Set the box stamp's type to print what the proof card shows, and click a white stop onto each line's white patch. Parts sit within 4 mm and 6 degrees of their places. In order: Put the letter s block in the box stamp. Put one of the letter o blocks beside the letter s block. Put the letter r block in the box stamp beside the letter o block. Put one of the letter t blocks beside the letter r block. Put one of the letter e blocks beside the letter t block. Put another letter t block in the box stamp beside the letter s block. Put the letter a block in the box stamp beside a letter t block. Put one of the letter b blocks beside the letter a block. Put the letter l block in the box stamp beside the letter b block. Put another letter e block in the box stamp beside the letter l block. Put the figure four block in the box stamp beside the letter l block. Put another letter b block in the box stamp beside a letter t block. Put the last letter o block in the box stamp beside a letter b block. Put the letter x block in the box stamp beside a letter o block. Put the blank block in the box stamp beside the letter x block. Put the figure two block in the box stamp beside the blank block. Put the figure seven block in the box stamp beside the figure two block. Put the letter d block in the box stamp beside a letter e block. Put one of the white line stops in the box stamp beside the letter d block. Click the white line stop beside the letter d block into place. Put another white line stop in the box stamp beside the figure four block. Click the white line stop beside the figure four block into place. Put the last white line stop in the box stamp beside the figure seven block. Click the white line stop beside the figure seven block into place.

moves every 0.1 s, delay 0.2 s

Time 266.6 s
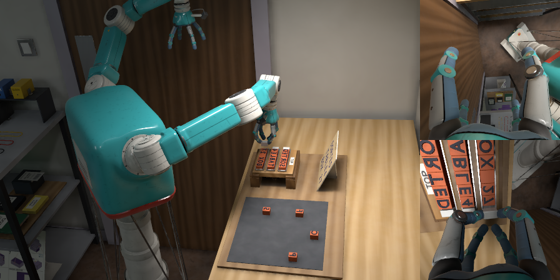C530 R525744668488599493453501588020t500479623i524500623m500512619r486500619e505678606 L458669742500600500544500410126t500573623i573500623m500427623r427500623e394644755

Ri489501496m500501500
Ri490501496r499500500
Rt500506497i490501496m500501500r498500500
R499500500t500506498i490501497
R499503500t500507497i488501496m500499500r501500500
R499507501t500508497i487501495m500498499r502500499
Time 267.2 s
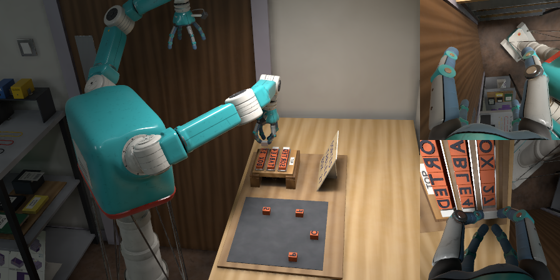C530 R525744668488599493453501588021t500479623i524500623m500513619r487500619e505678606 L459669742500600500544500410126t500573623i573500623m500427623r427500623e394644755

R499509500i487501495r503500499
R498509500i487501495
R498507500i487501495r501500500
R499505500i488501495r499500500
R500503499t500507497i488501495m500501500
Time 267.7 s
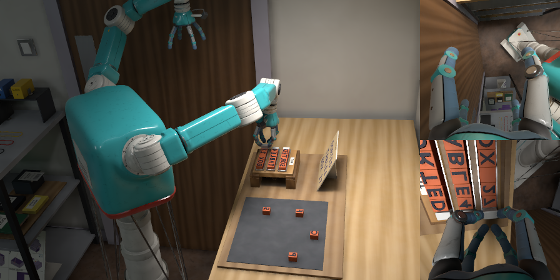C530 R525748669488599493453501588019t500479623i524500623m500511618r488500619e505680607 L459669742500600500544500410126t500573623i573500623m500427623r427500623e394644755

Ri489501496m500501501
Ri489501496
Rt500508497i488501495m500499500r501500500
Ri487501495
Ri487501495
Ri488501496
Rt500507497i489501496m500501500r499500500
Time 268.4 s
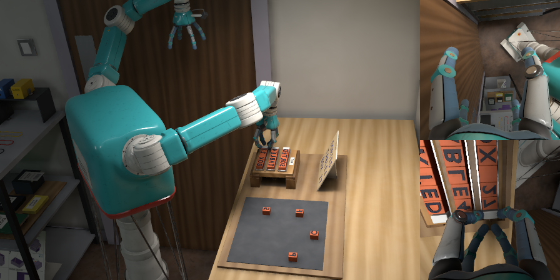C530 R525750669488599493453501588019t500479623i524500623m500511619r488500619e505682607 L459669742500600500544500410126t500573623i573500623m500427623r427500623e394644755

R498498499i490501496m500502501r498500501
Rt500506497i490501496r497500501
Ri490501497m500502501
Rt500507497i490501496m500501500r499500500
Rt500508497i488501495m500498499r502500499
Rt500506498i490501497m500498499
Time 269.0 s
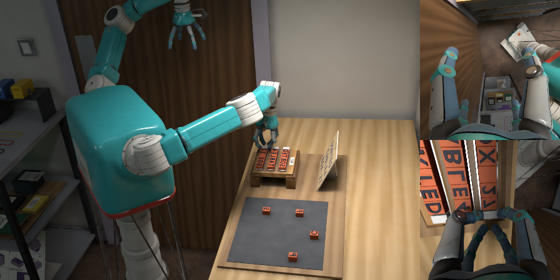C530 R525750669488599493453501588021t500478623i524500623m500513619r486500619e505681607 L459669742500600500544500410126t500573623i573500623m500427623r427500623e394644755

R499498501t500502499i497500499m500499500r501500500
R499498502t500499500i501500500m500502501r498500501
Rt500498500i502500500m500504501r496500501
Rt500497500i503500500m500505501r495500501
R499496499t500497500i504500500m500505501r495500501
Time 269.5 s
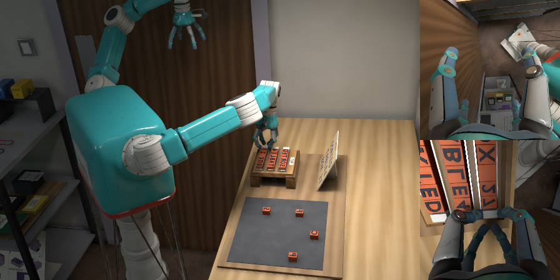C530 R525750669488599493453501588023t500476623i526500623m500513619r486500619e505681607 L459669742500600500544500410126t500573623i573500623m500427623r427500623e394644755

R499494499m500504500r496500500
R500490500i501500500m500504500r496500500
R500487500t500499500i499500500m500507502r494500502
R500489500t500499500m500508503r493500503
R499492499t500504500i496500500m500502503r498500503
